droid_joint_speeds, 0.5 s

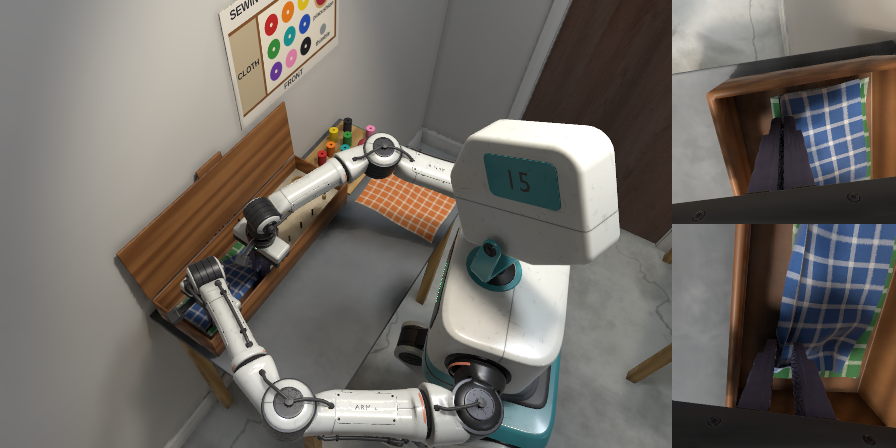R joints 101 0 -102 57 -82 84 -20, 579 2 38, 15 -4 -99, 96 -24 15, 18. L joints 97 25 -94 65 92 -83 -64, 621 168 37, 15 -4 -99, 96 -23 16, 2. Torso joints 205. Base. Camera 202 528 1107, 19 -55 -81, -94 -34 1

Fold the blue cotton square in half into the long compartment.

[0.06, 0.00, 0.03, -0.01, 0.03, 0.06, -0.02, 0.81, 0.00, 0.00, 0.00, 0.00, 0.00, 0.00, 0.00, 0.97, 0.000, 0.000, 0.000, 0.000]
